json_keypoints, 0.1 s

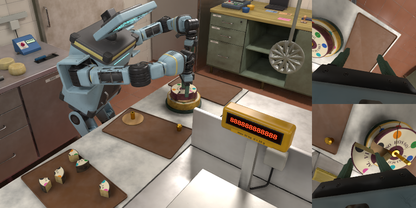R 515 47 150, 0 -1 -100, -55 83 -1, 64. L 428 384 211, 0 0 -100, 1 100 0, 81. Base. Camera 961 -1341 1003, -34 77 -54, 91 41 -1
{"right": {"points": [515.5, 48.5, 270.3, 538.5, 12.6, 150.6, 492.3, 82.3, 150.1]}, "left": {"points": [427.7, 384.7, 331.4, 428.2, 434.9, 211.2, 426.9, 333.5, 211.6]}, "base": [0.0, 0.0, 0.000]}

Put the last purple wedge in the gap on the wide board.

{"right": {"points": [508.7, 86.4, 272.3, 530.9, 53.6, 152.3, 487.3, 120.1, 152.4]}, "left": {"points": [427.4, 384.5, 331.7, 427.9, 434.6, 211.5, 426.6, 333.2, 211.9]}}
